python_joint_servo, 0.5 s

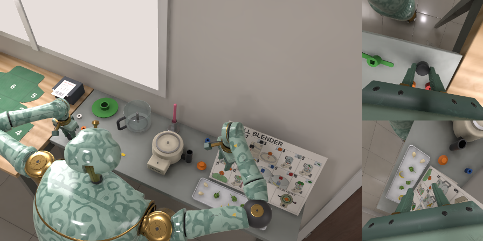R joints 136 64 -109 107 -114 120 -134, 463 -342 199, 0 0 -100, 71 70 0, 48. L joints 107 89 -104 126 116 -99 68, 373 401 31, 1 -1 -100, 0 100 -1, 32. Torso joints 251. Base. Camera -243 -409 1318, 58 22 -78, 42 -91 5
right.servo_j([2.368, 1.114, -1.902, 1.864, -1.985, 2.101, -2.340])
right.gripper.move(0.048)
left.servo_j([1.865, 1.552, -1.810, 2.199, 2.019, -1.728, 1.179])
left.gripper.move(0.032)
torso.move(0.251)
base.move(0.000, 0.000, 0.000)

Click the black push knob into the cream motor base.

left.servo_j([2.004, 1.268, -1.841, 2.314, 2.147, -1.787, 1.603])
left.gripper.move(0.023)
